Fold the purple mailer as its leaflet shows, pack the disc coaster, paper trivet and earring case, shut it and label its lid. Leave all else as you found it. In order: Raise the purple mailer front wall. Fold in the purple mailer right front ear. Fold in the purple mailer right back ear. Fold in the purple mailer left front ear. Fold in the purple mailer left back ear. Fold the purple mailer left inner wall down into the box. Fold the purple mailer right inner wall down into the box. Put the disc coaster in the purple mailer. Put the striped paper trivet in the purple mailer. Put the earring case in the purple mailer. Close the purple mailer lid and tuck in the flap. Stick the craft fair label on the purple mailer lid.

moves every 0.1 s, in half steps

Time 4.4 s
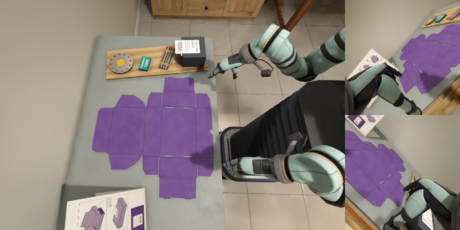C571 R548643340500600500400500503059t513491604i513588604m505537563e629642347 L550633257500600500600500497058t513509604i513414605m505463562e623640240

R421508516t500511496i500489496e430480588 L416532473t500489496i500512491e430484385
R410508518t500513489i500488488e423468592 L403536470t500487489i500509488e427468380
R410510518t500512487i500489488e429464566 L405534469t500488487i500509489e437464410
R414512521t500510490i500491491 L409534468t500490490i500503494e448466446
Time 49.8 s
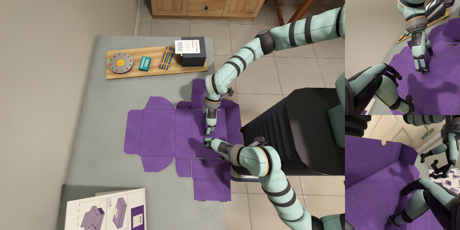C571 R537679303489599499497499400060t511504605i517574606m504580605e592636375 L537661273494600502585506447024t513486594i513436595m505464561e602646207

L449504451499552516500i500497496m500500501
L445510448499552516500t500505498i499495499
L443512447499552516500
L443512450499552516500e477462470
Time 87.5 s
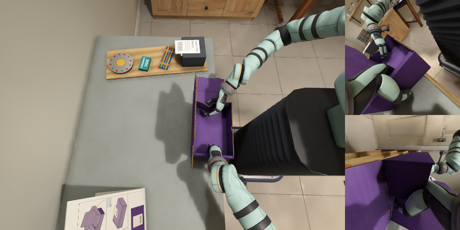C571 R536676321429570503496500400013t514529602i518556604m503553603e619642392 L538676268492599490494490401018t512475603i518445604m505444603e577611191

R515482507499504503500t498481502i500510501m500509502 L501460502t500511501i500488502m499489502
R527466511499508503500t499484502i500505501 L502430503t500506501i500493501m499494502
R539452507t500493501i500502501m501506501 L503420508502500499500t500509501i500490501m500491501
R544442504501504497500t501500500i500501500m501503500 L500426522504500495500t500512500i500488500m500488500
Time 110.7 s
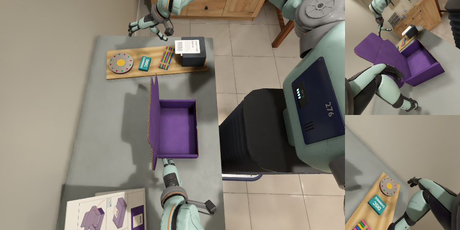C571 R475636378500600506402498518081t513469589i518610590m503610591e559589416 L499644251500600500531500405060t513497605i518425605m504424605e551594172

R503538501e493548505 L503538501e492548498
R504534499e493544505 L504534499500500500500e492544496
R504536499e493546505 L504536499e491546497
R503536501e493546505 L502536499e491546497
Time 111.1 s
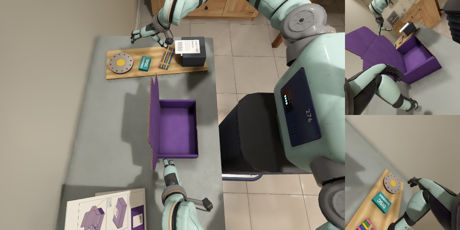C571 R476645378500600506402499519081t513469589i518610590m503610591e558599418 L499653251501600500531500405060t513497605i518425605m504424605e549604171

R503528501e493542505 L502530499e492542496
R503516501e493536505 L503520501e492534496
Re495520503 L504502499e493518497
R504494499
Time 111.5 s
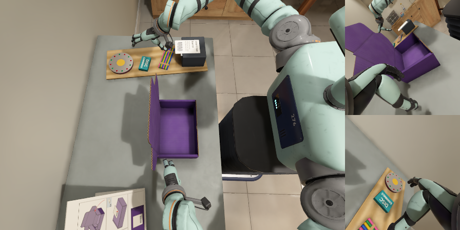C571 R476648378499600506402498519081t513469589i518610590m503610591e558606419 L499657250500600500531500405060t513497605i518425605m504424605e548611170

hold
hold
hold
R458502500496504501500t500501501i500499500
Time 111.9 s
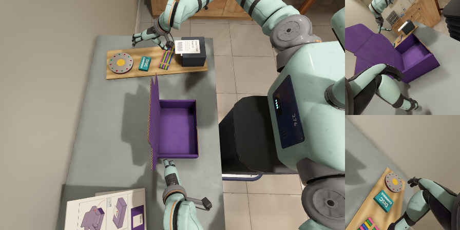C571 R475648379499600505402498519081t513469589i518610590m503610591e558606419 L499656250500600500531500405060t513497605i518425605m504424605e548611170

R417502499493508500500t500503503i499497502m500499501
R404506499494510499500t500501501i500499501 L500500500
R405508500496512501500t500503502i500498502m500499501
R408512501499512503500t500499499i500501500
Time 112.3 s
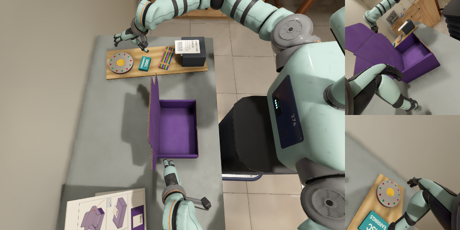C571 R456650379501600500403501526081t513471591i518608591m503609592e544612409 L499657251501600500531500405060t513497605i518425605m504424605e548611170

R410518500505510504500t500499500i500501500
R408522498508510504500i500500499
R414524496509510503500
R450514498507506503500
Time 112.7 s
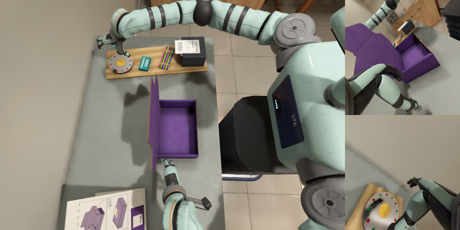C571 R434656378502600504406500534081t513470591i518608591m503609592e529615392 L499657250501600500531500405060t513497605i518425605m504424605e548611170

R487502499
L504496502
L504496502499500503500
hold
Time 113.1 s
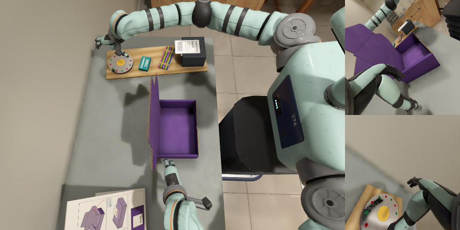C571 R434655379500600505406498534081t513470591i518608590m503609592e528615390 L499657251500600500531500405060t513497605i518425605m504424605e548611169

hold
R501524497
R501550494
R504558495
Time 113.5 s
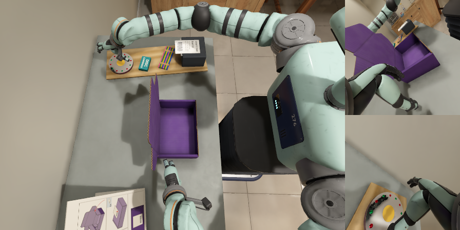C571 R433661378500600505406498534081t513470591i518608590m503609592e527618389 L499657250500600500531500405060t513497605i518425605m504424605e548611169

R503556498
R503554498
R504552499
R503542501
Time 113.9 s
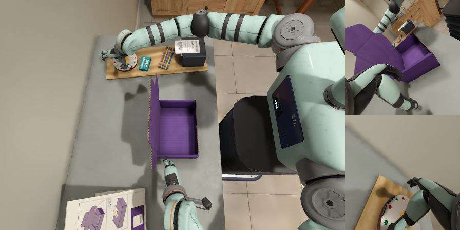C571 R433676378500600505406498534081t513470591i518608590m503609592e528624387 L499657250500600500531500405060t513497605i518425605m504424605e548611169

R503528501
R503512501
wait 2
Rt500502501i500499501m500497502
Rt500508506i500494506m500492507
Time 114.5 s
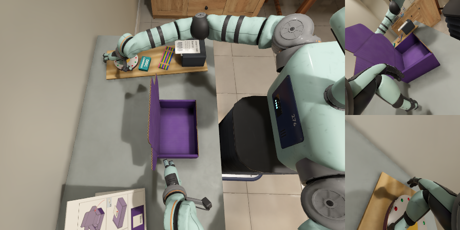C571 R433679378500600505406498534081t513470591i518608591m503609592e528626385 L499657250500600500531500405060t513497605i518425605m504424605e548611169

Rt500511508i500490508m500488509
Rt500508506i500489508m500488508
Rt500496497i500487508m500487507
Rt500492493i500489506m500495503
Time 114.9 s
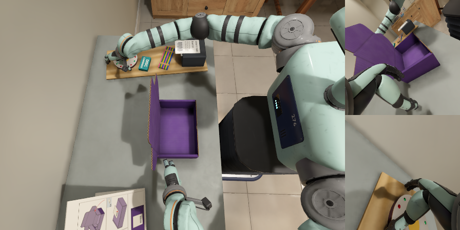C571 R433679378500600505406498534081t513479598i518598599m504597601e528626385 L499657250500600500531500405060t513497605i518425605m504424605e548611169

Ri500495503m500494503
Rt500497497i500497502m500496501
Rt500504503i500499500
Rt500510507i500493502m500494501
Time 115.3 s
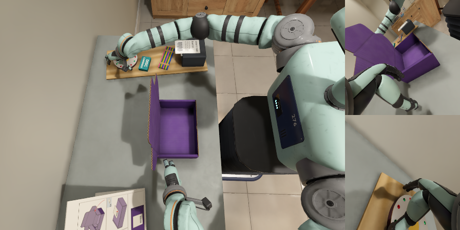C571 R433678378499600506406498534081t513472592i518591604m503594603e528626385 L499657250500600500531500405060t513497605i518425605m504424605e548611170

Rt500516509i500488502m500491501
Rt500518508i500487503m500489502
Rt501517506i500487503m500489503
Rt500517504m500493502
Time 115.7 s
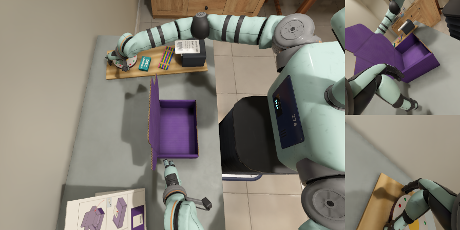C571 R433678378499600506406497534080t513491602i518581606m503586605e528626386 L499657250499600500531500405060t513497605i518425605m504424605e548611170

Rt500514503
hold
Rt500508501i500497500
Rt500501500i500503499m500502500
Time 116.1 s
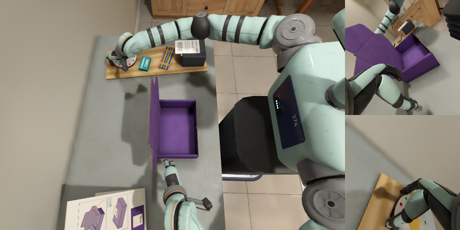C571 R433677377500600505406498534068t513498604i517575608m503582606e528625385 L499657250499600500531500405060t513497605i518425605m504424605e548611170

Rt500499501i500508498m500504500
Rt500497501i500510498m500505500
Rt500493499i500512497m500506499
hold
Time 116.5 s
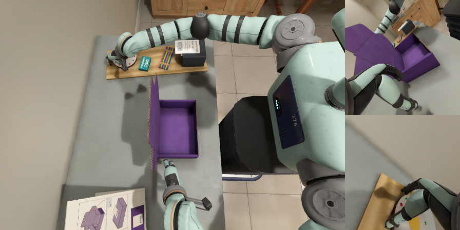C571 R433677377500600505406498534076t512496605i517582606m503585606e528625385 L499657250500600500531500405060t513497605i518425605m504424605e548611170

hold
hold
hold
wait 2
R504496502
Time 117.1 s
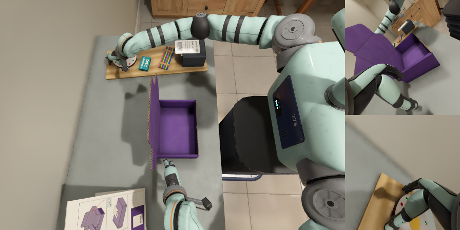C571 R433678377500600506406498534081t512491604i517586605m503587605e528625385 L499657250499600500531500405060t513497605i518425605m504424605e548611170

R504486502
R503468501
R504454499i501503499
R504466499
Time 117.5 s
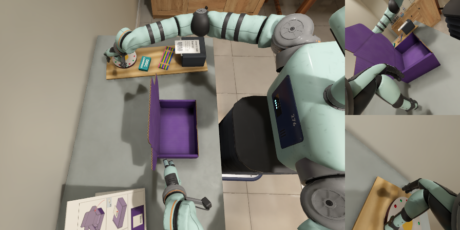C571 R433671378500600505406498534081t512491604i518586605m503588605e528623387 L499657251499600500531500405060t513497605i518425605m504424605e548611169

hold
hold
R503496505i500501500m500499500
R507494510t500495497i500506497m500505498
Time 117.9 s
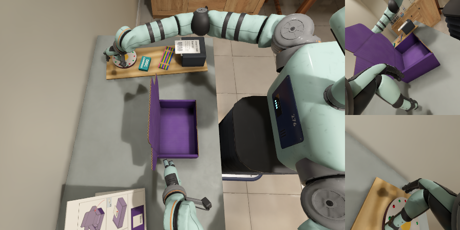C571 R434671378500600505406498534081t512491604i518588605m503588605e528623388 L499657250500600500531500405060t513497605i518425605m504424605e548611169

R511494512t500489495i500511494m500511495
R511492512t502485492i500515491m500515492
R508494511t498484490i500517488m500515489
R507494510t499489491m500511491
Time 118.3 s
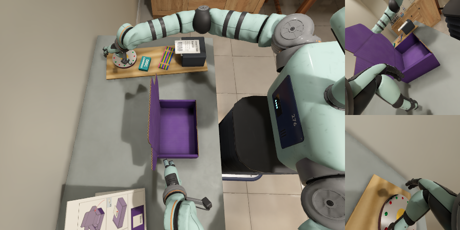C571 R435670381500600505406498534081t512474595i518605594m503605595e529623390 L499657250499600500531500405060t513497605i518425605m504424605e549611169

R508494511t500494494
R508494511m500503498
R508494511500502500500
R510494510
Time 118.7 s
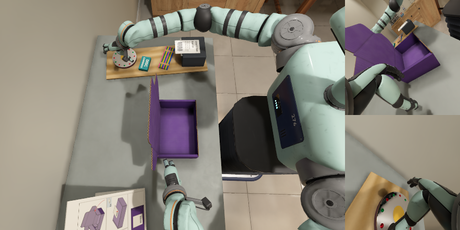C571 R436669383500600506406498535081t513470591i518609591m503609592e531622392 L499657251500600500531500405060t513497605i518425605m504424605e548611169

R510494510
R508494511
R508494511
R507498510
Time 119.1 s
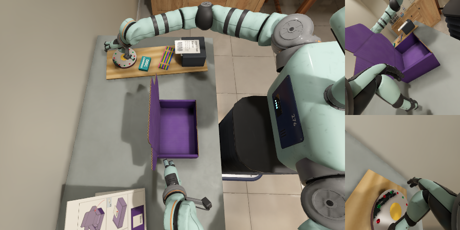C571 R438669386500600506406498535081t513470591i518609591m503609592e532622394 L499657251500600500531500405060t513497605i518425605m504424605e548611169

R506512505
R504524502
R503528501
R502528499
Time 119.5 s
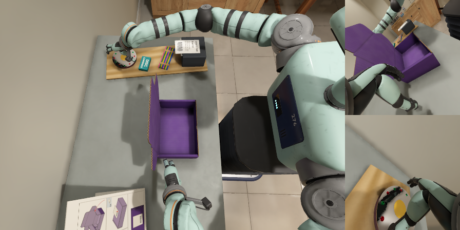C571 R438675386500600505406498535081t513470591i518609591m503609592e532624394 L499657251500600500531500405060t513497605i518425605m504424605e548611169

R503524501
R503518501
R504508499
hold
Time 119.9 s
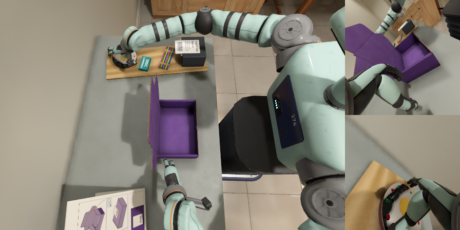C571 R438678386500600505406498535081t513470591i518609591m503609592e532626393 L499657251500600500531500405060t513497605i518425605m504424605e548611169

hold
R502496499t500503502i500497502m500497502
Rt500508506i500492506m500492506
Rt500511509i500489509m500488509
Rt500509507i500489508m500488508
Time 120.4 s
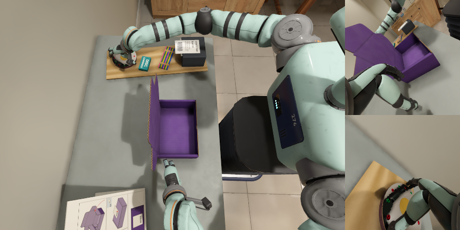C571 R438678386500600506406498535081t513475594i518604594m503605596e532626393 L499657250500600500531500405060t513497605i518425605m504424605e548611169

Rt500500501i500488508m500501499
Rt500498497i500495503m500497501
Rt500505501i499494501m500495501
Rt500509504m500494502
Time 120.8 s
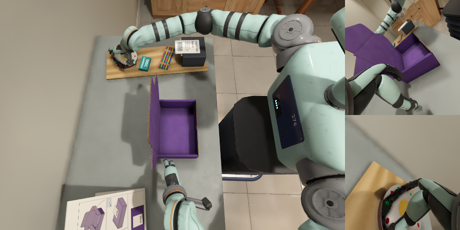C571 R438678386500600506406498535081t513474594i518597601m503601599e532626393 L499657250500600500531500405060t513497605i518425605m504424605e548611170

Rt500504502i500500499m500498501
Rt499507504i500497502m500494503
Ri500495503m501492504
Rt499507503i500493503
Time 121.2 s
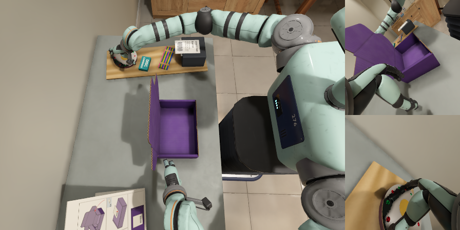C571 R438678386500600505406498535081t513477597i518597600m503601600e532626393 L499657250499600500531500405060t513497605i518425605m504424605e548611170

Rt499508504m501491503
hold
Rt499510504i499492503m500491502
Rt499511504m500490502
Rt499512505m500490503
Rt498513505i500491504m500489503
hold
Rt498515506i500489504m500488503
hold
Rt499517506i500488504m500487503
Rt499519506
hold
R504496502
